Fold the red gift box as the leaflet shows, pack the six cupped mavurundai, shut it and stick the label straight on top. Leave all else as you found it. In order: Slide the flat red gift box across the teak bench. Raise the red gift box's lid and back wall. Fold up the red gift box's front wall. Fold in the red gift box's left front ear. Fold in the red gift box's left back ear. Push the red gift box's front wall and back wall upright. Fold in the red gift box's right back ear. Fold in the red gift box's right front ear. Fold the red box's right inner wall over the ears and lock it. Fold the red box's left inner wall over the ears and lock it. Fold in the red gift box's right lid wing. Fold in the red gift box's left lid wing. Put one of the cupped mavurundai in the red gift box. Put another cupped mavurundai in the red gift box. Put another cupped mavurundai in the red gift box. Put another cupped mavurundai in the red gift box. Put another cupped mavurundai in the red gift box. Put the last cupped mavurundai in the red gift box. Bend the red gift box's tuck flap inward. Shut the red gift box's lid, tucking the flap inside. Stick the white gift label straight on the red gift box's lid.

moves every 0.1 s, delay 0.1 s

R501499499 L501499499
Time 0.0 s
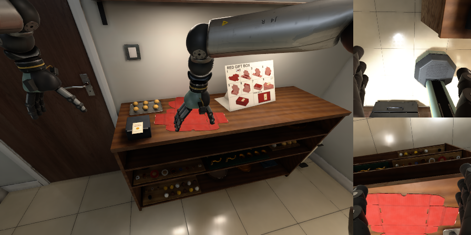C537 R519582351500600499401500484126t500425645i523574647m500574647r477574647e577496303 L395566349500600500599500515126t500576645i523426647m500426647r477426647e404496273 E492537

R501500499
L501500498
Re499499503 Le498499502
Re499497504 Le497497502
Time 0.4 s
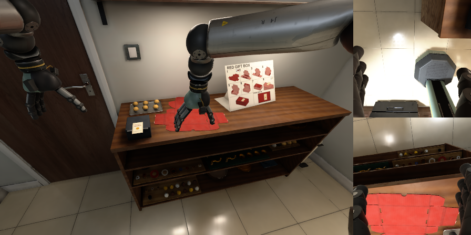C537 R519582351500600499401500484126t500425645i523574647m500574647r477574647e577497303 L395566349500600500599500515126t500576645i523426647m500426647r477426647e404496273 E492537

Re499496505 Le496496503
Re499496505 Le495496503
Re500495506 Le495494503
Re500494506 L500500499e494494503
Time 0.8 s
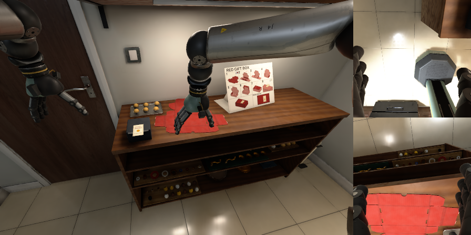C537 R519587351500600499401500484126t500425645i523574647m500574647r477574647e578499304 L395571349500600500599500515126t500576645i523426647m500426647r477426647e402498273 E492537

R500500499e500493507 L500500499e494493503
Re500493507 Le494492503
R501500499e500492508 Le493491503
Re500491508 Le493490503
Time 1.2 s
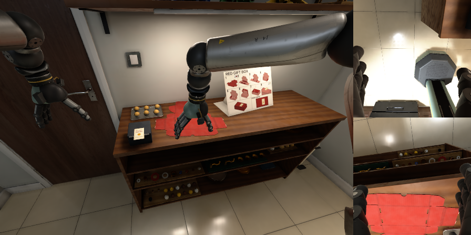C537 R519593351500600499401500484126t500425645i523574647m500574647r477574647e578502307 L395578349500600500599500515126t500576645i523426647m500426647r477426647e398501273 E492537

Re499491508 Le493490504
Re499491508 Le493491504
Re499491508 Le494490505
Re498490508 Le495490505
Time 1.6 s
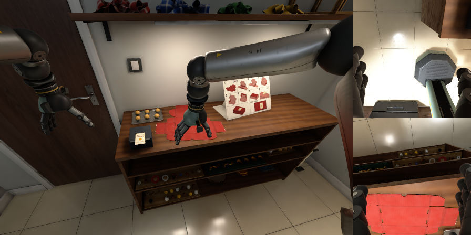C537 R519602351500600499401500484126t500425645i523574647m500574647r477574647e579507310 L395587349500600500599500515126t500576645i523426647m500426647r477426647e394505273 E492537

Re498491508 Le495490505
Re498491508 Le496490505
Re498491508 Le496490505
Re497491507 L501499499e497490506
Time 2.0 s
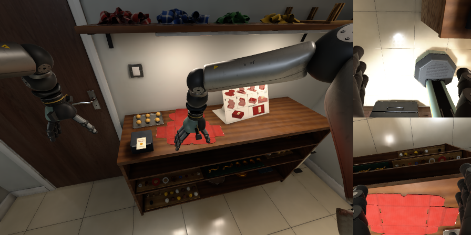C537 R519613351500600499401500484126t500425645i523574647m500574647r477574647e578511313 L395597348500600500599500515126t500576645i523426647m500426647r477426647e391509274 E492537

Re497492507 Le497491506
Re497492507 Le498491506
Re497492507 Le498491506
Re496492507 Le498490506
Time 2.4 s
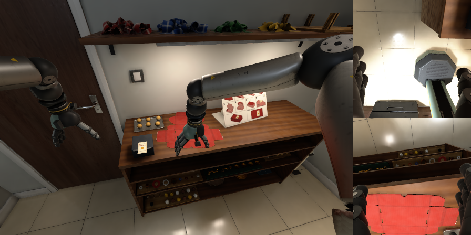C537 R519620351500600499401500484126t500425645i523574647m500574647r477574647e578516315 L395604349500600500599500515126t500576645i523426647m500426647r477426647e389513275 E492537

Re496492507 Le499491507
Re496492506 Le499491507
Re496492506 Le499491507
Re496494505 Le500492506
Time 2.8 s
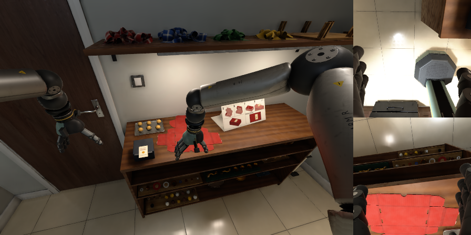C537 R519629351500600499401500484126t500425645i523574647m500574647r477574647e577521317 L395614348500600500599500515126t500576645i523426647m500426647r477426647e388517276 E492537

Re497495504 L501499499e501494506
R501498499e497497504 Le501496505
Re497497503 L501498499e501497505
L501498499e502498505
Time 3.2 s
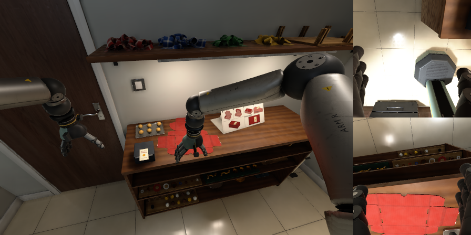C537 R519635351500600499401500484126t500425645i523574647m500574647r477574647e576524319 L395620348500600500599500515126t500576645i523426647m500426647r477426647e387520277 E492537

Le502499504
hold
hold
hold
R502498498 L501498498500499500500
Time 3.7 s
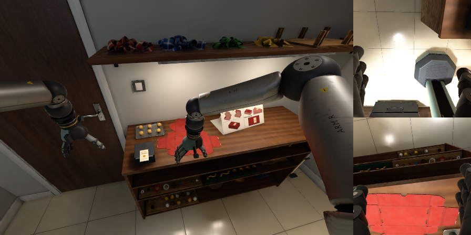C537 R519637351500600499401500484126t500425645i523574647m500574647r477574647e576524319 L395621349500600500599500515126t500576645i523426647m500426647r477426647e387520278 E492537

R503499496501501501500t500503500i500496500m500496500r500496500 L505500495501491499500t500496500i500504500m500504500r500504500e494509500
R504499493501502502500t500507500i500493500m500493500r500493500e512507500 L510502491501482498500t500493500i500508500m500508500r500508500e485518495
R505499491501503503500t500510500i500490500m500490500r500490500e518511500 L512503487501475497500t500490500i500510500m500510500r500510500e483521493
R506500490501504503500t500511500i500490500m500490500r500490500e520509498 L514503486501471497500t500489500i500510500m500510500r500510500
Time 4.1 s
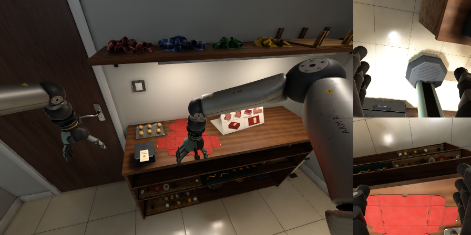C537 R520637349497600500401498487118t500431646i523567647m500567647r477567647e581527319 L398622346503600502592497538118t500569645i523434647m500434647r477434647e381526275 E492537

R507499489501504504500t500509500i500490500m500490500r500490500 L516504484501466496500t500490500i500510500m500510500r500510500
R508499487501504505500t500507499i500489499m500489499r500489499 L518505483501463494500t500492500i500511500m500511500r500511500
R508499486501505505500t500506499i500489499m500489499r500489499 L520505482500459493500t500494500i500511500m500511500r500511500
R508500485501506505500t500506500i500489500m500489500r500489500 L521506481499457493500t500494500i500511500m500511500r500511500
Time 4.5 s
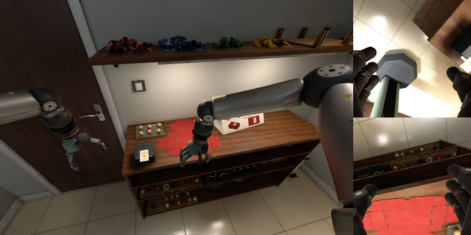C537 R523637345492600502401492493098t500440645i523555647m500555647r477555647e588528317 L404625340508600505564491576098t500560646i523444647m500444647r477444647e375531270 E492537

R509500485501506506500t500507500i500490500m500490500r500490500 L521507480498454492500t500494500i500511500m500511500r500511500
R510500485501506506500t500508499i500489500m500489500r500489500 L522507478497452491500t500493499i500511500m500511500r500511500e489511486
R509499484501506506500t500509500i500488500m500488500r500488500 L523507478496451490500t500492499i500511500m500511500r500511500
R510499483500506506500t500510500i500488500m500488500r500488500 L524507478495450489500t500491500i500512500m500512500r500512500
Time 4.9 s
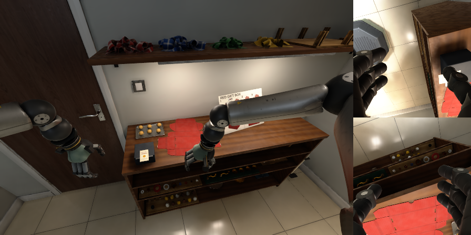C537 R527637338483598505402483503075t500448645i523541646m500541646r477541646e602531312 L415628330515598510489491599076t500552645i523459647m500459647r477459647e368538261 E492537

R510500483500505507500t500510500i500488500m500488500r500488500 L523507478494451488500t500490500i500512500m500512500r500512500
R509500484501506507500t500510500i500488500m500488500r500488500 L523507478493450488500t500490500i500512500m500512500r500512500
R509500484500506506500t500510500i500495500m500495500r500495500e527517484 L523507478492452488500t500490500i500512500m500512500r500512500e493510488
R509500484500505506500t500510500i500495500m500495500r500495500e527518483 L523508478492453487500t500490500i500511500m500511500r500511500e494509487
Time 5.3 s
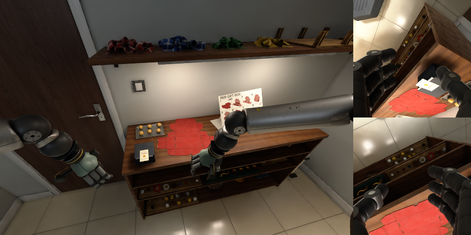C537 R530637331474596507404473511052t500458645i523528647m500528647r477528647e614536305 L425631322523596515425508566052t500542645i523472647m500472647r477472647e364544255 E492537

R510500485500505506500t500511500 L522507479491455487500t500489500i500506500m500506500r500506500
R509500485500505506500t500512500 L521506480491457487500t500488500i500504500m500504500r500504500
R508500486500505505500t500504499i500497500m500497500r500497500 L519506481490460487500t500488500
R507500487500505505500t500513496i500492498m500492498r500492498 L518506483490463487500
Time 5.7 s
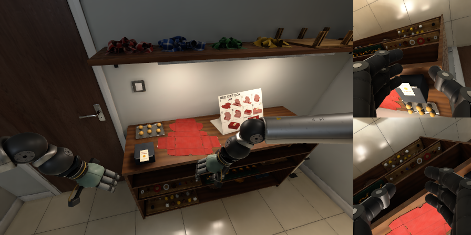C537 R534638326467594509408466518040t500468645i523526646m500526646r477526646e622541299 L433634314529594519404527512035t500532645i523479647m500479647r477479647e362548251 E492537

R506500488500504505500t500502500i500499500m500499500r500499500 L516505485491467489500t500492498i500505499m500505499r500505499
R505500489499503504500t500505500i500499500m500499500r500499500 L514505486492470490500t500498500i500501500m500501500r500501500e498503494
R505500491499503503500t500499501i500504501m500504501r500504501 L513504488493475491500t500496500
R504500493500503503500 L510503490494481493500t500492498i500502499m500502499r500502499
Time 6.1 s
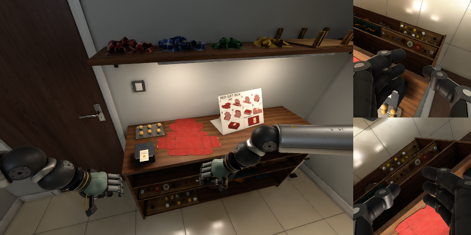C537 R536638322462592511411460523032t500474644i523523646m500523646r477523646e629544291 L440637309534591523416540463025t500525645i523482647m500482647r477482647e361551248 E492537

R502499495 L505501493496489495500t500497500i500499500m500499500r500499500
L501499498499496498500
R500499499
L500500499
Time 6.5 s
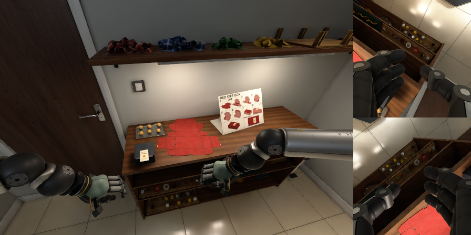C537 R537638321460591512413458525034t500473644i523525646m500525646r477525646e632546288 L442637307536590523425543450022t500521645i523481647m500481647r477481647e360552246 E492537

Li500499500m500499500r500499500
hold
L501499498
R501498498 L501498497
hold
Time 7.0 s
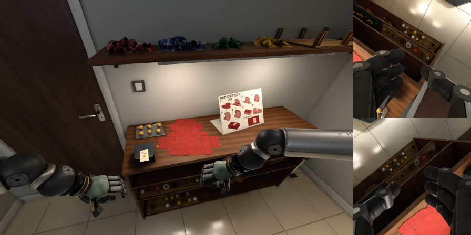C537 R537638320460591512413458525034t500473644i523525646m500525646r477525646e632546288 L442637306536591523425543450023t500521645i523480647m500480647r477480647e360552246 E492537

L500499499
hold
hold
B501498500
B505493501
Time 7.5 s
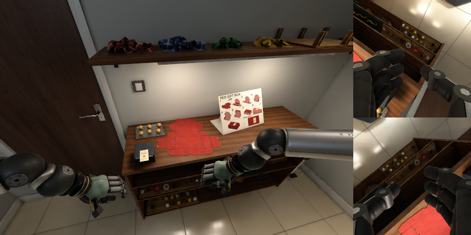C537 R537637320460591512413458525034t500473644i523525646m500525646r477525646e632546288 L442637306536591523425543450023t500521645i523480647m500480647r477480647e360552246 E492537

B511485502
R502501501 B517476503
B522468503
B526462504
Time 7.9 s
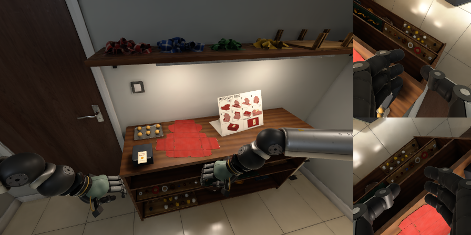C537 R538637321460591512413459525034t500473644i523525646m500525646r477525646e634546289 L443637307536590524425543450023t500521645i523480647m500480647r477480647e362552248 E492537

B531456505
B534452506
B536448506
B538445506
